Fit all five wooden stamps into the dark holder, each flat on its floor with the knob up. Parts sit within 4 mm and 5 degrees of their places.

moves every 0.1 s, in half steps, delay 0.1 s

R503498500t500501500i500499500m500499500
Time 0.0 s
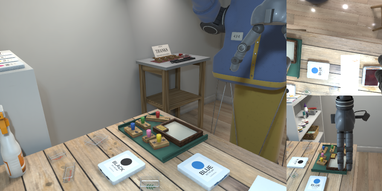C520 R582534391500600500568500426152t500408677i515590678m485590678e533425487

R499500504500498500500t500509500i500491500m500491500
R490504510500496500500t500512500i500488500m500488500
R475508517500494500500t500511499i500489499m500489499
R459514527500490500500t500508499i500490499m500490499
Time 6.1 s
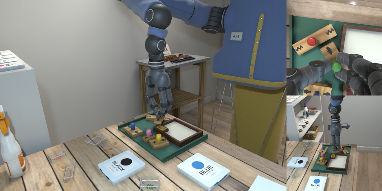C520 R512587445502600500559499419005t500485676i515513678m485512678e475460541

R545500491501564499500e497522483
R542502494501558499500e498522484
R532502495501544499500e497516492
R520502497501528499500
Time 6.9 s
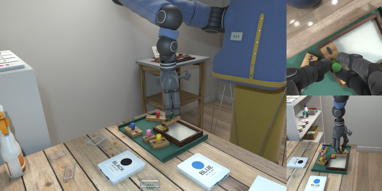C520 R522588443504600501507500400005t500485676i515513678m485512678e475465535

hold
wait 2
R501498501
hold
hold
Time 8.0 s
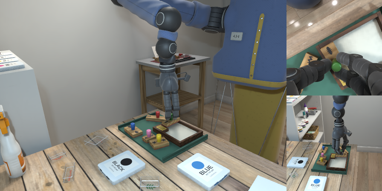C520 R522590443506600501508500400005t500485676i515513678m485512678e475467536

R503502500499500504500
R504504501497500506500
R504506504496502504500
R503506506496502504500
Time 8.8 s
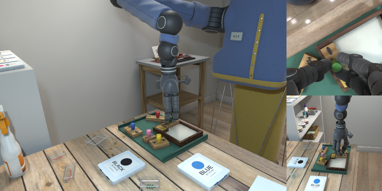C520 R522592444502600498507498400005t500485676i515513678m485512678e474468536

Rt500504499i500496499
Rm500497499
Rt500504498
Rt500502499i500499499m500500499
Rt500496500i500504500m500505500
Rt500493501i500508500m500509501
R503500500t500493500i500508500m500509501
Ri500506500
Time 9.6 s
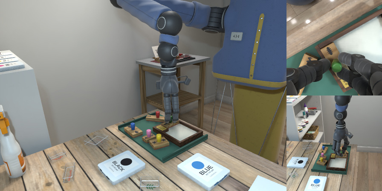C520 R522593444502600498507498400017t500479677i515519678m485519678e474469536

Rt500498500i500502500
hold
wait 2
R503476500
R501458499m500499500
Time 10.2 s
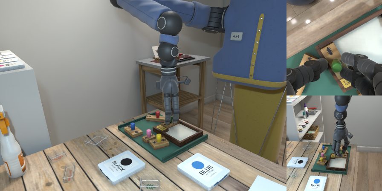C520 R522593444502600498507498400022t500477677i515521678m485522678e474469536

R490462496e506478506
R473480493501504501500
R446492489501508501500
R423498484501512501500
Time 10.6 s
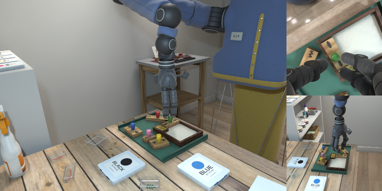C520 R519586443501600498505498400021t500477677i515521678m485521678e475464538

R409500482503514500500e496508507
R402502480503514503500e497506503
R405500480501514504500e497508500
R416498483501514501500e499510496
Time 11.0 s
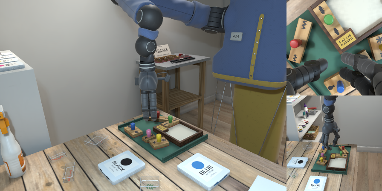C520 R496587439501600500494500400021t500477677i515521678m485521678e474466540

R439498488501510501500
R465498493500506503500
R487498496
hold
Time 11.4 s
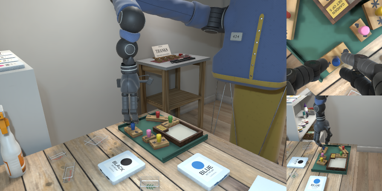C520 R485587437501600501488501401021t500477677i515521678m485521678e474467539

hold
R503496500
R503498500
R501508501
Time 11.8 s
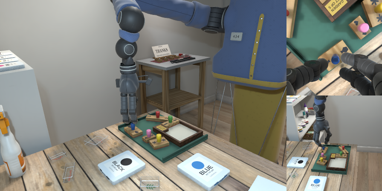C520 R484587436500600501488501401021t500477677i515521678m485521678e474467539

R501520501500502503500
R501526501
R504526501t500505500i500496500m500496500
R503518500i500495500m500495500
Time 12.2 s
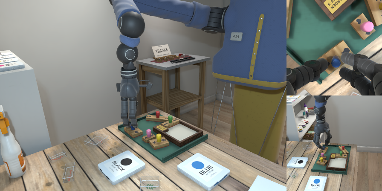C520 R484592437499600501487501401021t500477677i515521678m485521678e473469538

R501510501t500505500i500495500m500495500
Rt500505500i500495500m500495500
R503498500t500505500i500495500m500495500
Rt500505500i500495500m500495500
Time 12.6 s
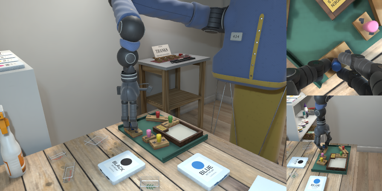C520 R484594437499600501487501401008t500484677i515515678m485514678e473471538

Rt500500499i500500499m500494500
Rt500503499i500497499m500498499
Rt500506497i500495498m500497498
Rt500505498i500497499m500500499
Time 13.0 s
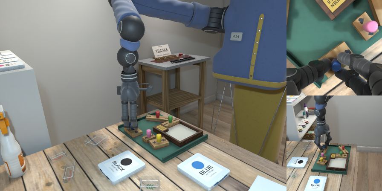C520 R484595437499600501487501401006t500485677i515514678m485512678e473471538

R503490500m500499499
R504480499500498500500e503488500
R511466497500492500500m500498499
R523456494500480500500
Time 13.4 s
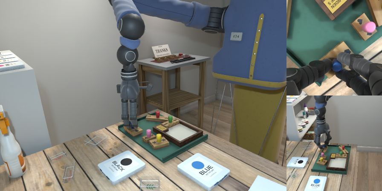C520 R484592437499600501488500401005t500486676i515514678m485513678e473470538

R539450485500464500500
R553450479500448500500i500496499
R562464477500440497500e522466471
R565476476500436497500t500505499m500497499
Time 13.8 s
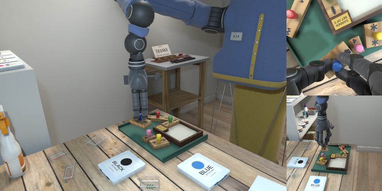C520 R495582433500600500525500403005t500486676i515514678m485512678e477460535

R568488476499434499500t500505498i500495498
R566496475499434499500
R566502475500434497500e522488457
R568506476499436499500e523486459
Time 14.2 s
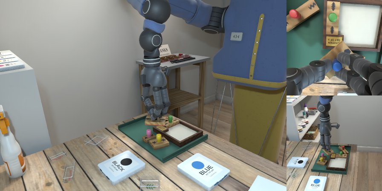C520 R507581428501600500565499424005t500486676i515514678m485512678e481457529

R568514476499436499500e521496459
R566520475499436499500e521504456
R562524476499438499500e519504457
R559522479497442497500e519504460
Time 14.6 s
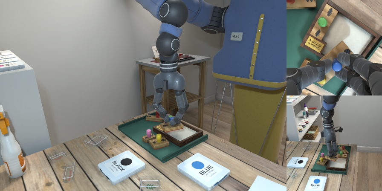C520 R522585422502600500593498464005t500486676i515514678m485512678e486455519

R545516485496458499500
R527508493497476500500
R513502496500488500500
hold
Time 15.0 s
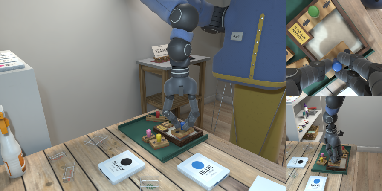C520 R530588420503600499600497492005t500486676i515514678m485512678e490454512

hold
hold
R501500501500506497500
R500504500501510496500
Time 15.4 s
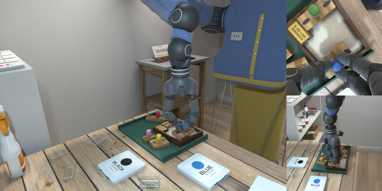C520 R530588419504600500600496491005t500486676i515514678m485512678e490454512

R500504500501508499500
R501504499
R503502500
R503502500
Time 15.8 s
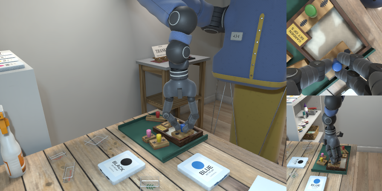C520 R529590419505600500599495487005t500486676i515514678m485512678e489457512

R503504497
R503508494
R501508496
R501508499
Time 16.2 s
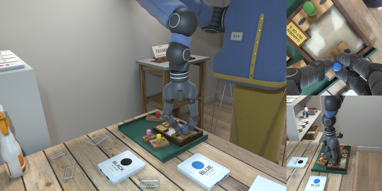C520 R529592419505600500599495487005t500486676i515514678m485512678e489458511

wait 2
Rt500503499i500496499
Rt500501500i500499500m500499500
Rt500499500i500501500m500501500
Rt500498500i500502500m500502500
Rt500497500i500503500m500504500
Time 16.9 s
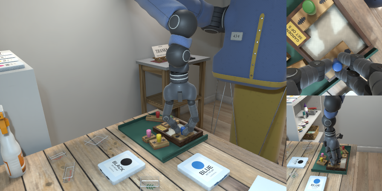C520 R529592419505600500599495487007t500485676i515516678m485513678e489458511

R503500500t500496500i500504500m500505500
Rt500494500i500506499m500508500
Rm500506500
Rt500496500i500502500
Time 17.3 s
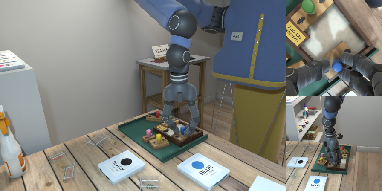C520 R529593419505600500599495487019t500479676i515521678m485520678e489459511

hold
hold
Ri500499500
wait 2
R503476500
R500456500e504476510
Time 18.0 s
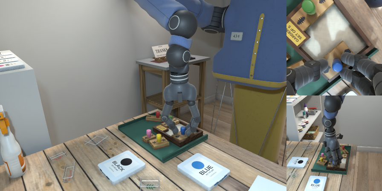C520 R529591419505600500599495487021t500477676i515521678m485521678e489458511

R487460502500496500500e504478510
R473478502500492500500e500488511
R453494502500488503500
R439500502499484504500
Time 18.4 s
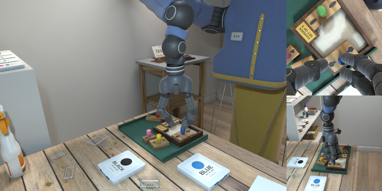C520 R523586419504600500600496492021t500477676i515521678m485521678e490453514

R435500504500484503500
R432500507500484503500
R432500504500482506500
R436500505500482506500e499496504
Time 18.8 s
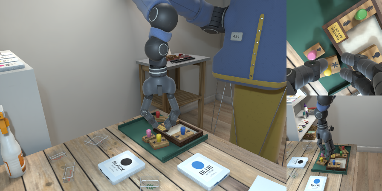C520 R509587420503600500600497504021t500477676i515521678m485521678e488453517

R451500502500486503500e500496503
R465498502500492503500
R484498502500496503500
hold
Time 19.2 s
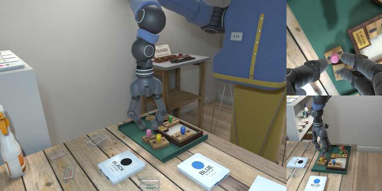C520 R499587421501600501599499513021t500477676i515521678m485521678e488451519

hold
hold
R500510500
R501522501499500501500
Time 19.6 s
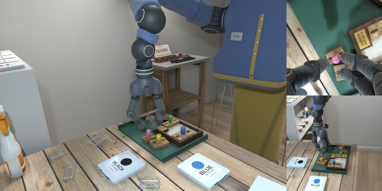C520 R499587421500600501599500513021t500477676i515521678m485521678e488451519

R503528500
R503526500t500504500i500496500m500496500
R503518500i500495500m500495500
R503508500t500504500i500495500
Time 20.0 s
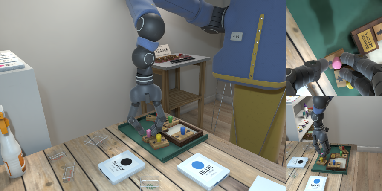C520 R499594421500600500599500513016t500480676i515519678m485519678e487456518

R503502500t500504500i500495500m500495500
Rt500504500i500495500m500495500
Rt500504500i500495500m500495500
Rt500499500i500499500m500495500
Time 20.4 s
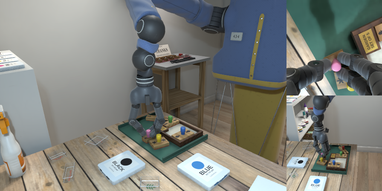C520 R499595421500600500599500513008t500484676i515514678m485514678e486456517

Rt500501500i500499500m500499500
Rt500504499i500496499m500498499
R501494501m500499499
R504474501501498501500m500498499
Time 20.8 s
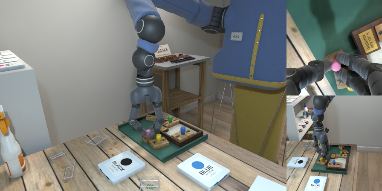C520 R499595421500600500599500513006t500484677i515513679m485512678e486456517

R507454501501492501500
R514442500500478500500m500497499e516460504
R521446501500462500500e521454501
R530466504503446500500
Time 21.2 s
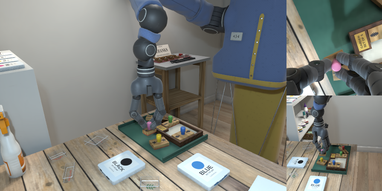C520 R501584421500600500596500530006t500485677i515513679m485512678e490447519

R533488504503436500500e507494493
R533496504501434499500t500505498i500496498e497510497
R531500505501434499500i500495498m500496499
R533500507501432499500t500506498
